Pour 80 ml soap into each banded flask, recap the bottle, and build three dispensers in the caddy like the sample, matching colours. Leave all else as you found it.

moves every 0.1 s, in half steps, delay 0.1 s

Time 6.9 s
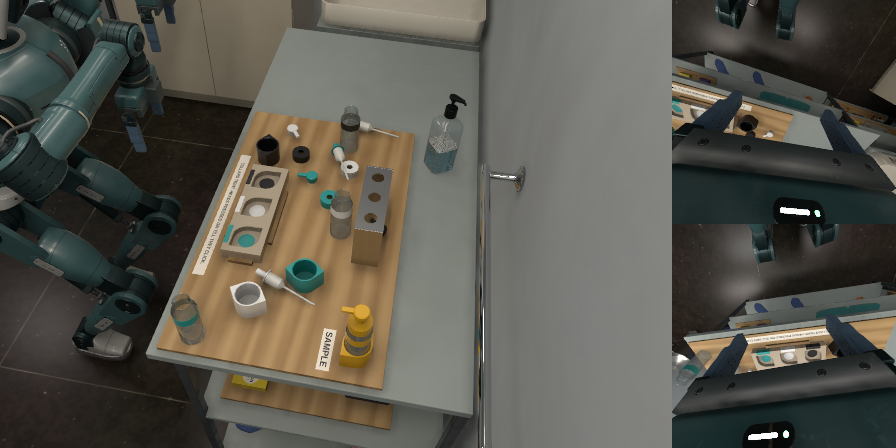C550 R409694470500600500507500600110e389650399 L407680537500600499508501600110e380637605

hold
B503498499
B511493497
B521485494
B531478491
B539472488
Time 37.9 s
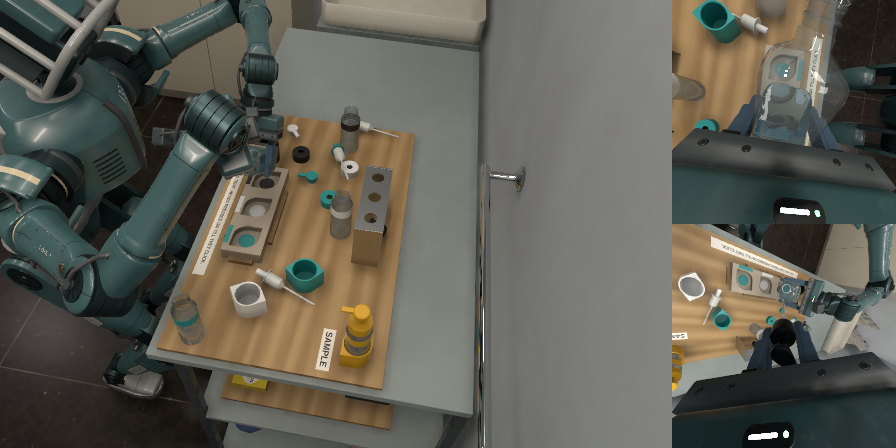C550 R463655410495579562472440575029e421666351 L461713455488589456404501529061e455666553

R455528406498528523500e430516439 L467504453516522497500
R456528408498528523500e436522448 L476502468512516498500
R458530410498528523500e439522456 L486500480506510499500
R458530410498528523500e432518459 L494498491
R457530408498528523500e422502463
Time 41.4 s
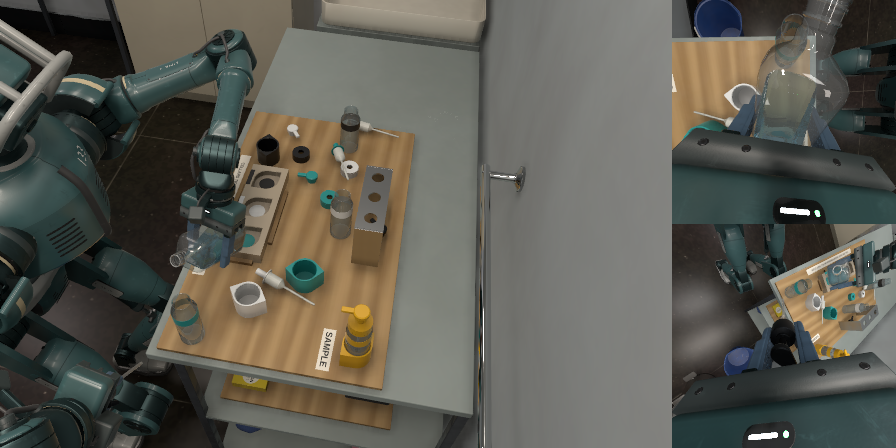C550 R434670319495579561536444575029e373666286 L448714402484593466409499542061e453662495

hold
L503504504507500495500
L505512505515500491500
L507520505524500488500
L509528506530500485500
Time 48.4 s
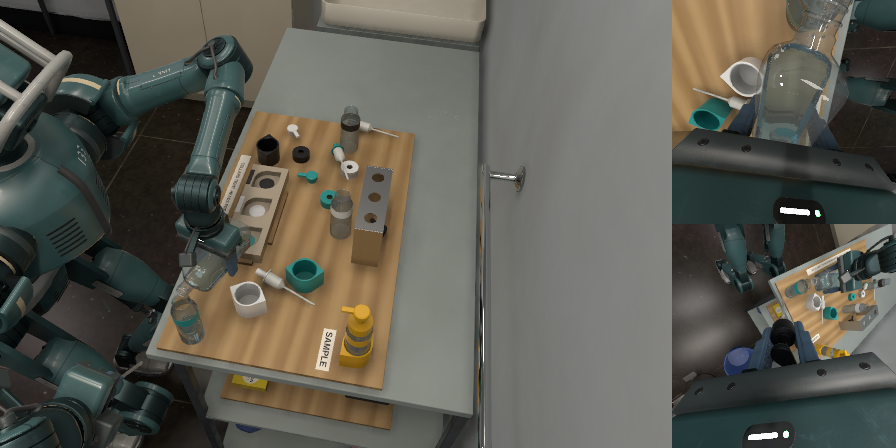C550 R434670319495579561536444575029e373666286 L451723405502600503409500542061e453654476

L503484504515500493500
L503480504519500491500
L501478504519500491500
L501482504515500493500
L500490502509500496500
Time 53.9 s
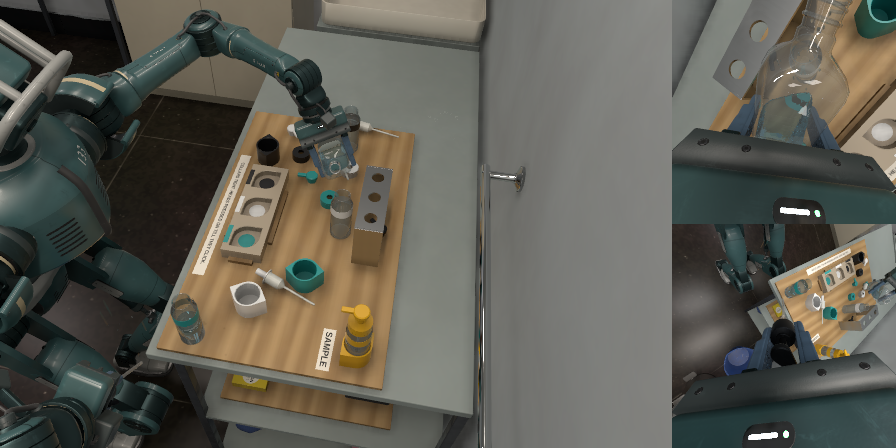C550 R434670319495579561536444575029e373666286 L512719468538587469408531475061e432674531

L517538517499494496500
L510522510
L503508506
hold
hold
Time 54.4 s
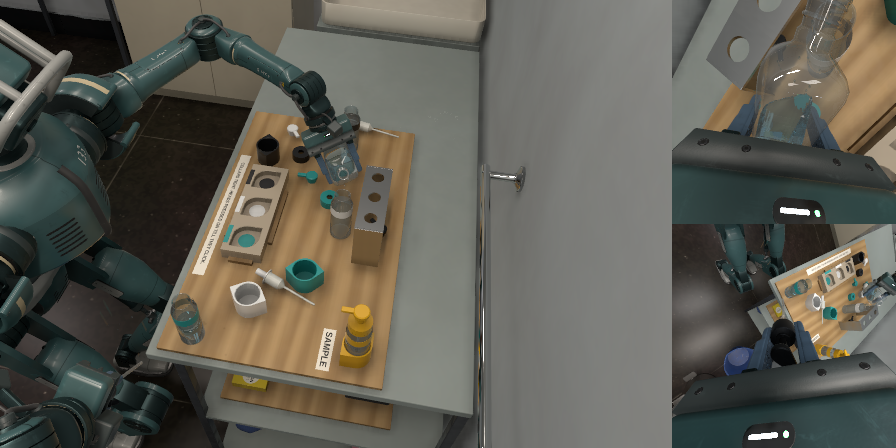C550 R434670319495579561536444575029e373666286 L514725471540586470410532472061e432676532

hold
hold
L500498500
hold
L498498502506500499500
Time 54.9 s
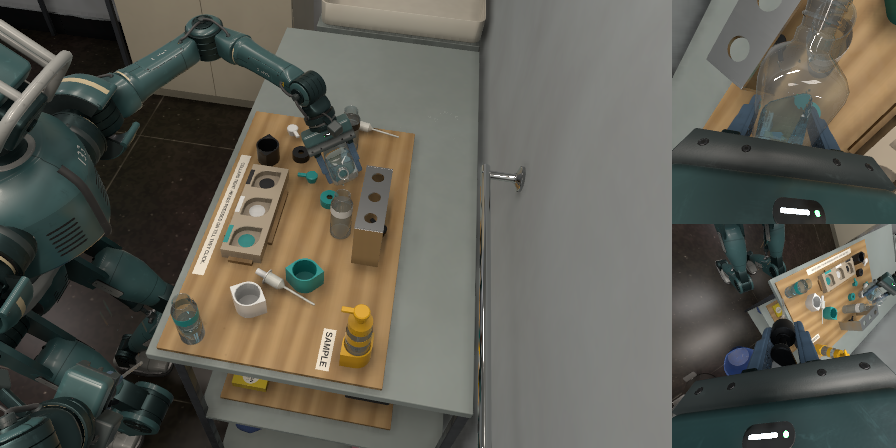C550 R434670319495579561536444575029e373666286 L514725471540587470409532472061e432676532

L499498506512500500500
L498496511523500502500
L497496515531500503500
L496494513535500504500
L496494513537500504500
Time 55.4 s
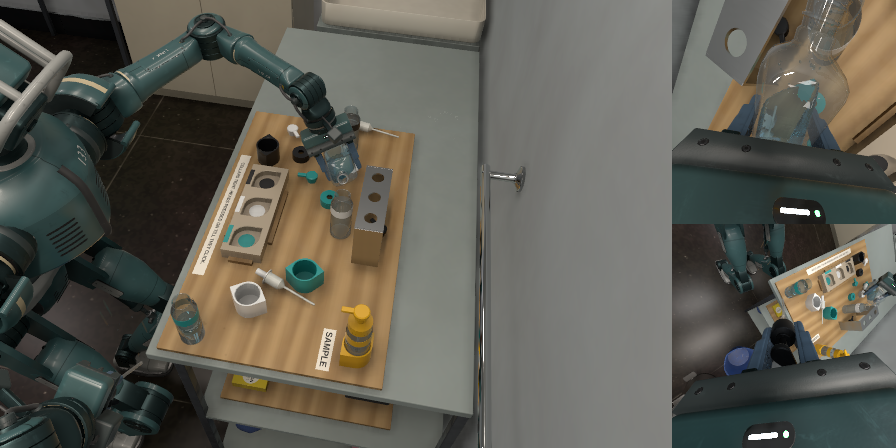C550 R434670319495579561536444575029e373666286 L514724474539592489409536480061e436673528

L496488513539498503500e523470468
L498480511537498502500e522466466
L499474508533500502500
L499474506529500503500
L499480504521500502500
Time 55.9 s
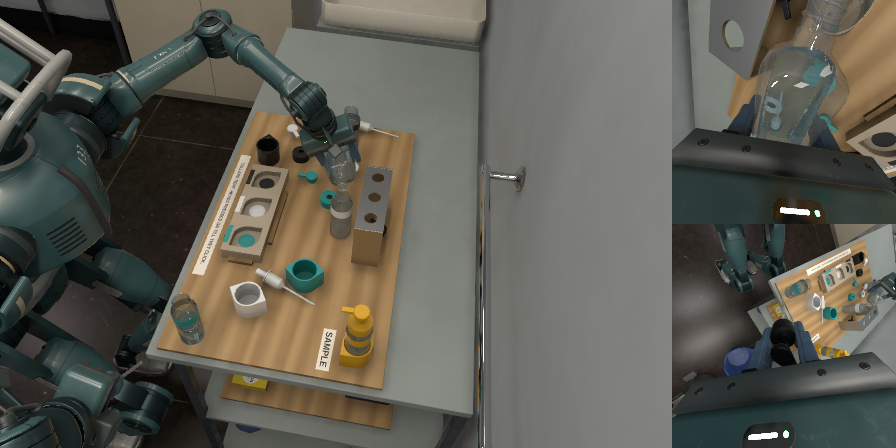C550 R434670319495579561536444575029e373666286 L513719477536591519408538492061e441665519

L498486502514500501500
L498488500510500500500
L500490500506500501500
L500494500504500501500
L500496500504500499500
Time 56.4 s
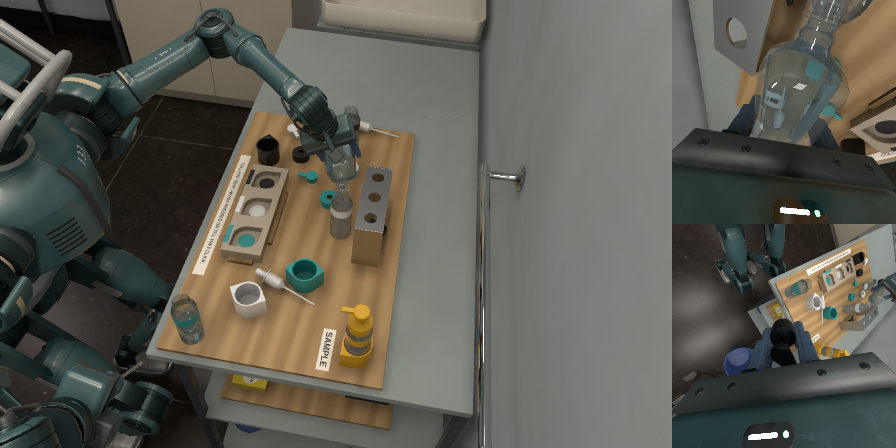C550 R434670319495579561536444575029e373666286 L513717477535589528408538495061e443663516

L500496500504500499500
L498496498504500501500
L498496500
L500496500502500500500
L500496500502500500500
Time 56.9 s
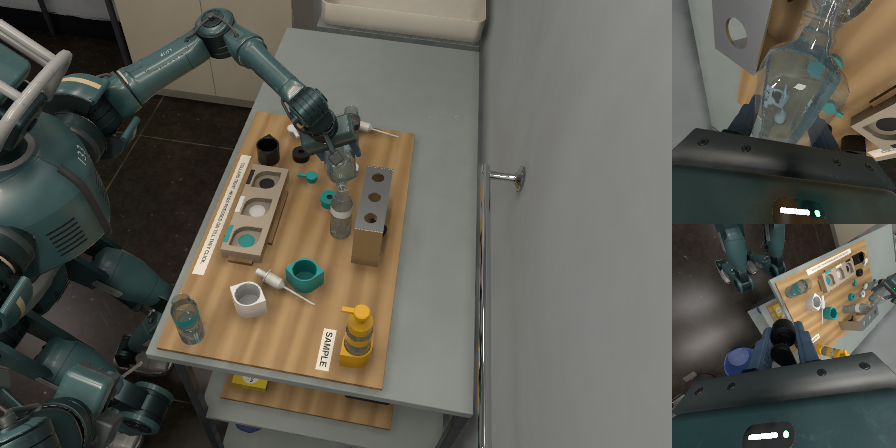C550 R434670319495579561536444575029e373666286 L513716477535588531408538496061e444663515

hold
L500496500502500500500
hold
L500498500502500500500
L500498500
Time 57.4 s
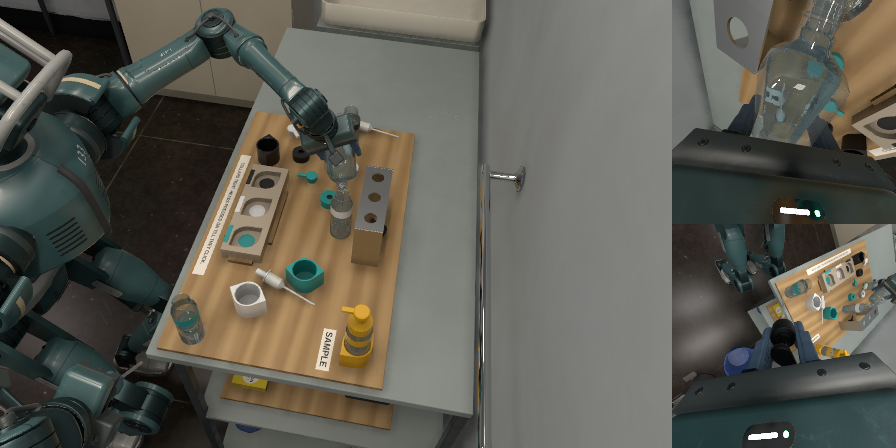C550 R434670319495579561536444575029e373666286 L513716477535588532408538497061e444662515

hold
L498496500502500500500
hold
L500496498502500502500
hold
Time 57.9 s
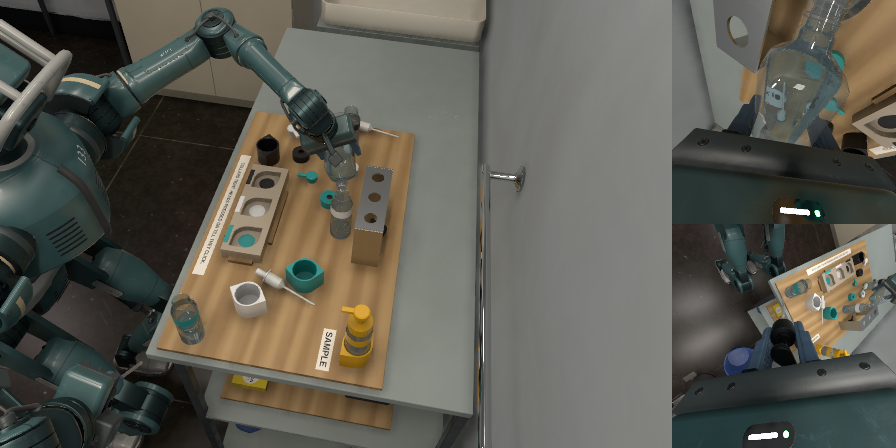C550 R434670319495579561536444575029e373666286 L513715477535587534407538498061e444662514

L500498500502500500500
L500498500
L500496500502500500500
hold
hold
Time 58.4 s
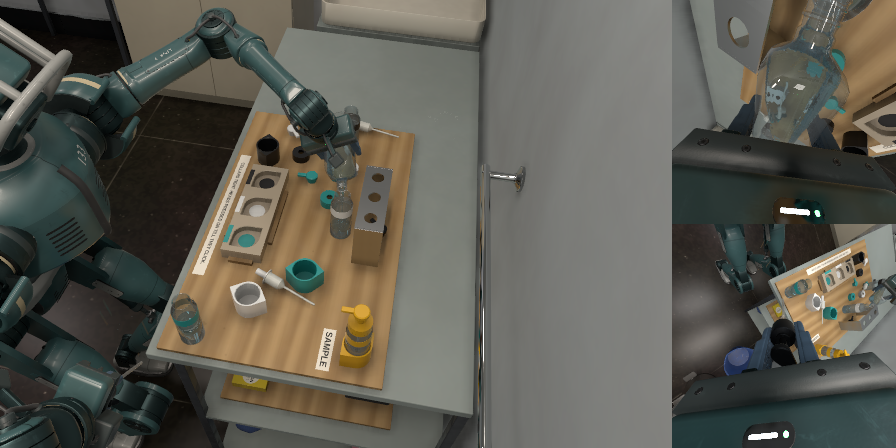C550 R434670319495579561536444575029e373666286 L513715477535587535408538498061e444662513

L500496500502500500500
hold
L500496500502500502500
L500498500502500502500
L500498498502500500500
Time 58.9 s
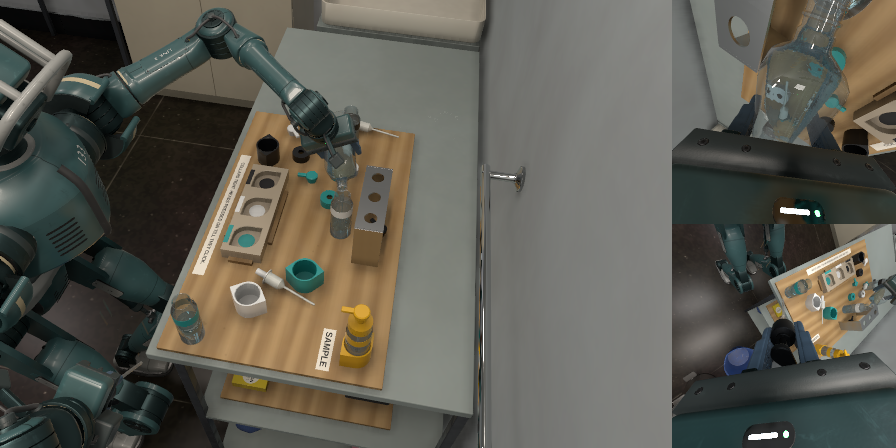C550 R434670319495579561536444575029e373666286 L513714477534586537407537499061e445661512

L500496498502500500500
hold
L498498500502500500500
L498502500498500500500
L500506500492500499500
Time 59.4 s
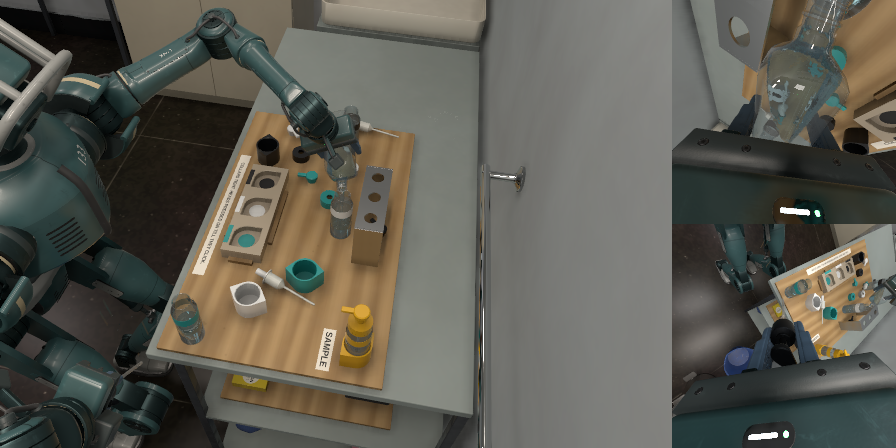C550 R434670319495579561536444575029e373666286 L513714477535586537407538500061e445661512

L500512502486500499500
L500516500484500499500
L500518498481500497500
L499520496477500498500
L500518498480500500500
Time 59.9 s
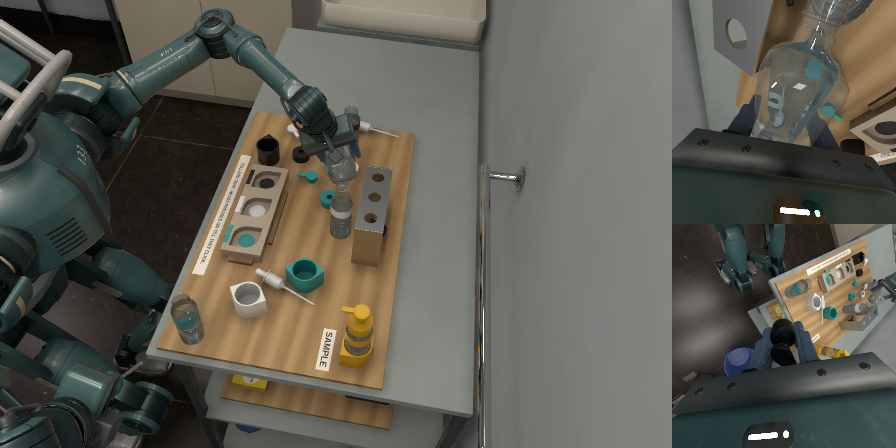C550 R434670319495579561536444575029e373666286 L513718477536590523408539493061e442665518

L502516500484500499500
L502510498489500498500
hold
hold
hold
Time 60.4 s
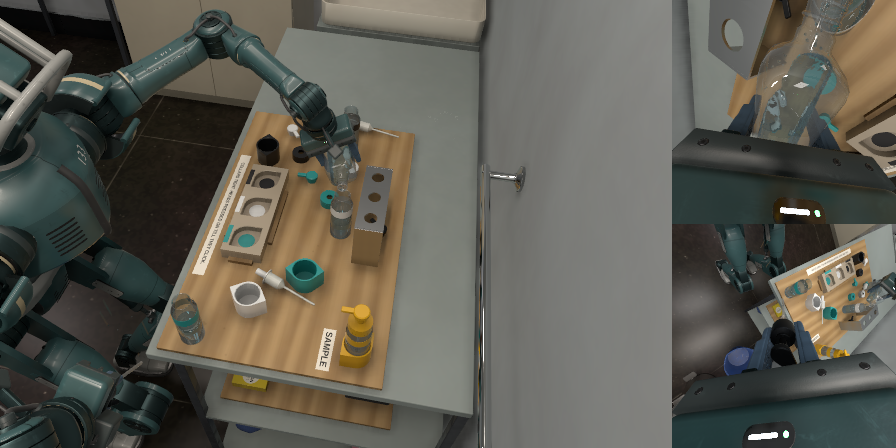C550 R434670319495579561536444575029e373666286 L513721476537592515408539490061e441667521

hold
hold
hold
hold
hold
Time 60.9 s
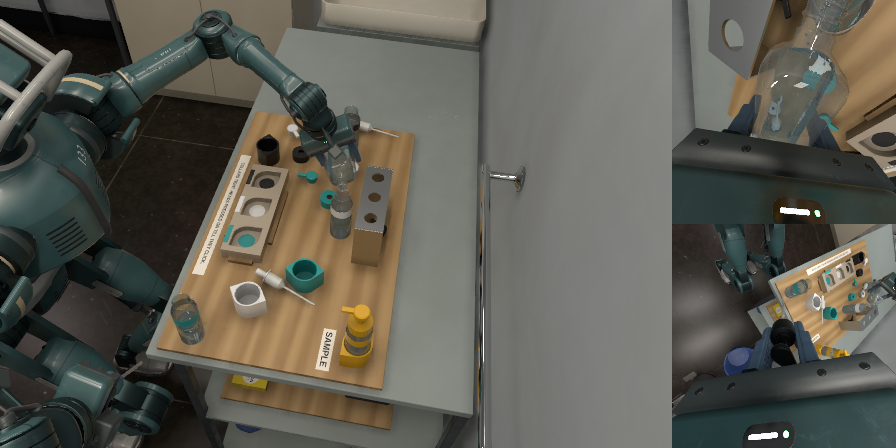C550 R434670319495579561536444575029e373666286 L513721476537592515408539490061e441667521

hold
hold
hold
hold
hold
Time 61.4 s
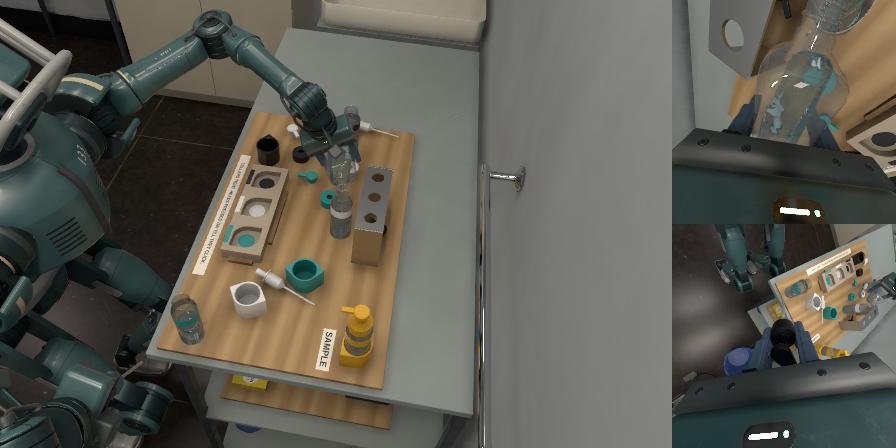C550 R434670319495579561536444575029e373666286 L513721476537592515408539490061e441667521

hold
hold
hold
hold
hold
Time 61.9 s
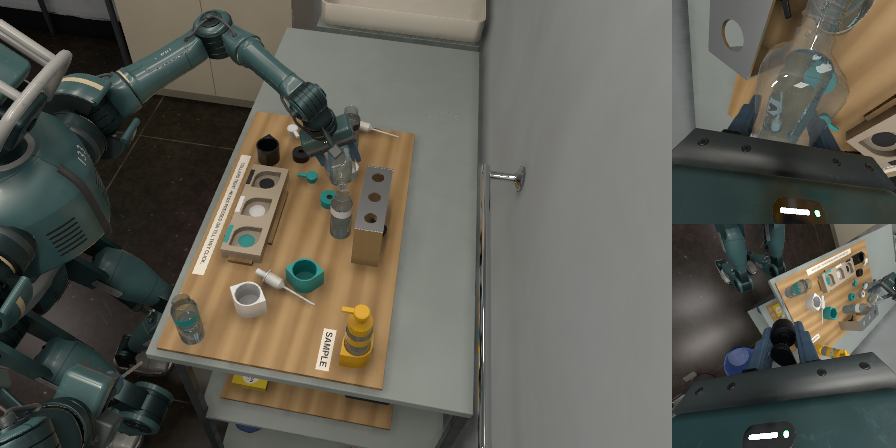C550 R434670319495579561536444575029e373666286 L513721476537592515408539490061e441667521

hold
hold
hold
hold
hold
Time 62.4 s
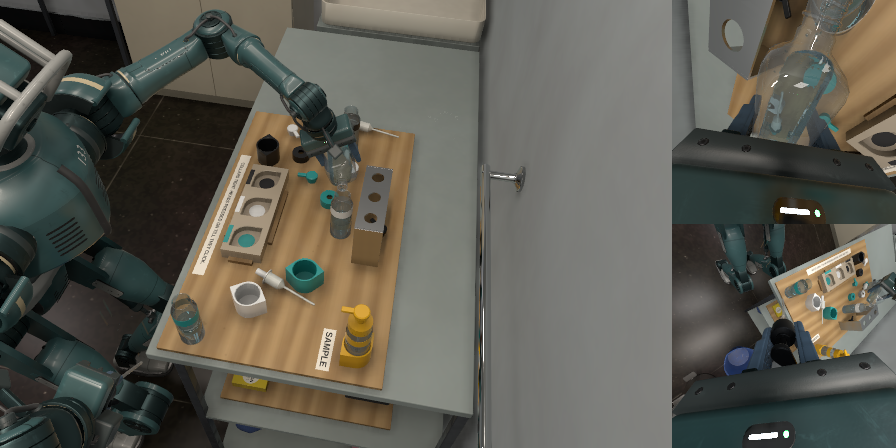C550 R434670319495579561536444575029e373666286 L513721476537592515408539490061e441667521

hold
hold
hold
hold
hold
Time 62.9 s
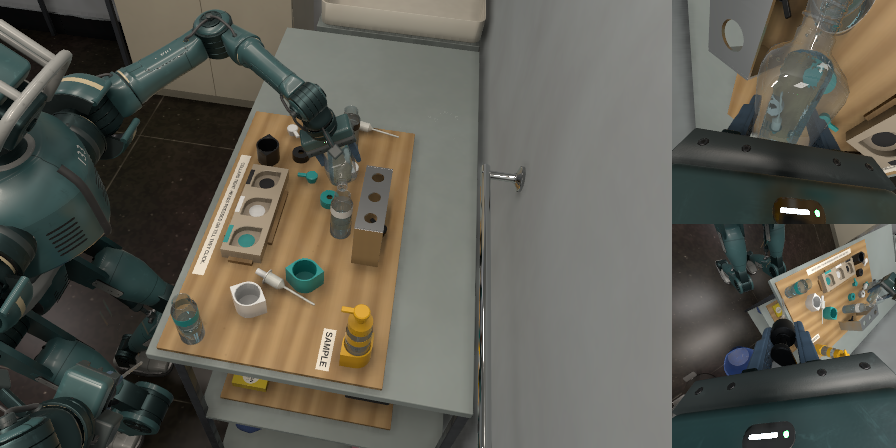C550 R434670319495579561536444575029e373666286 L513721476537592515408539490061e441667521

hold
hold
hold
hold
hold
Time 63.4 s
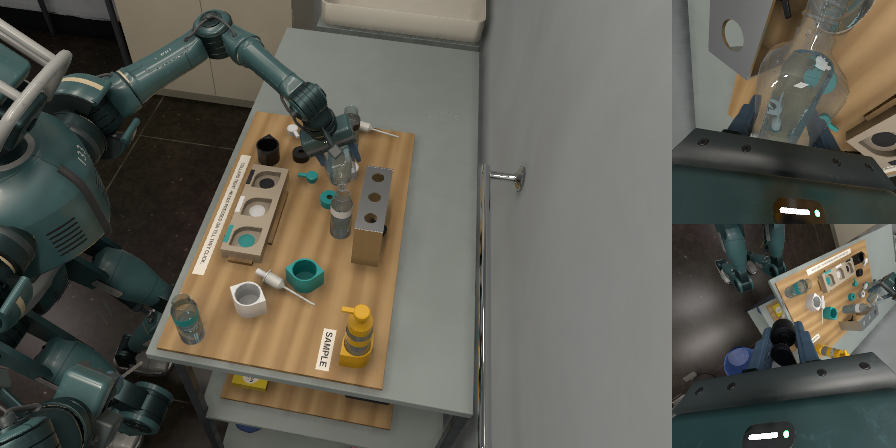C550 R434670319495579561536444575029e373666286 L513721476537592515408539490061e441667521

hold
hold
hold
hold
hold
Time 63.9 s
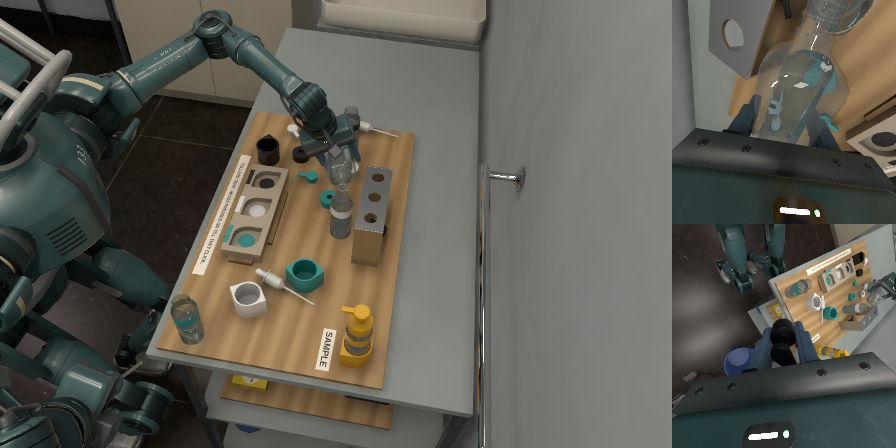C550 R434670319495579561536444575029e373666286 L513721476537592515408539490061e441667521

hold
hold
hold
hold
hold
